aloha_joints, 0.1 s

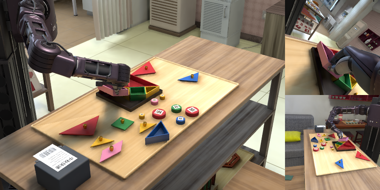R joints 73 75 -96 95 140 -63 -98, 382 -253 63, -3 26 -97, -7 96 26, 0, tips 12 37 104, 19 46 105, 5 46 105, -9 36 47, -19 36 42. Torso joints 616. Base. Camera 459 -1608 838, 1 86 -51, 100 -2 -1
[1.272, 1.308, -1.680, 1.666, 2.448, -1.099, -1.702, 0.00, 0.012, 0.037, 0.104, 0.019, 0.046, 0.105, 0.005, 0.046, 0.105, -0.009, 0.036, 0.047, -0.019, 0.036, 0.042, 0.616, 0.000, 0.000, 0.000]

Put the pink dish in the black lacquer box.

[1.251, 1.284, -1.683, 1.643, 2.441, -1.085, -1.722, 0.00, 0.017, 0.072, 0.081, 0.016, 0.026, 0.094, 0.003, 0.025, 0.092, -0.009, 0.036, 0.047, -0.018, 0.036, 0.042, 0.616, 0.000, 0.000, 0.000]
